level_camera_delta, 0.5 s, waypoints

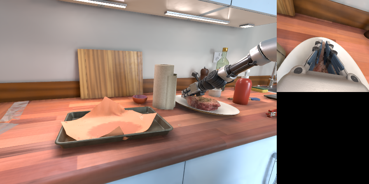R 318 226 914, -28 50 82, 95 0 32, 12. Camera 285, 1 24 97, 100 -3 0

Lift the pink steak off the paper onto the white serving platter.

R499488500501500500526
